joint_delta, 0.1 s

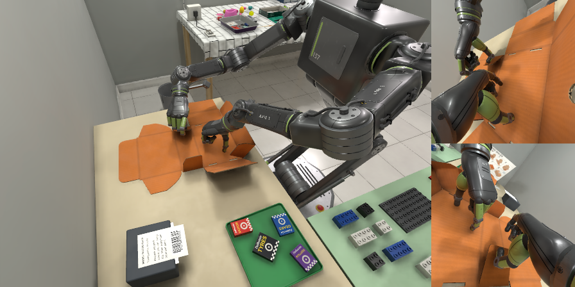R joints 48 20 -37 62 88 -62 -62, 593 -63 821, 12 35 -93, 29 88 37, 26, tips 16 19 106, 16 75 107, 6 44 74, -10 40 66, -21 39 60. L joints 85 25 -112 97 49 -39 45, 496 7 796, 8 7 -99, -66 75 0, 50, tips 13 -2 124, 15 -91 124, 6 -44 75, -10 -40 66, -21 -39 60. Torso joints 381. Base. Camera 683 554 1415, -23 -65 -73, -94 33 1

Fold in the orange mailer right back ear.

R491480499472499517472501t501500500i500500500m500500500r499500500l500500500 L480500494487481513502485t501486500i502509501m500500500r500500500l500500500 B500500500
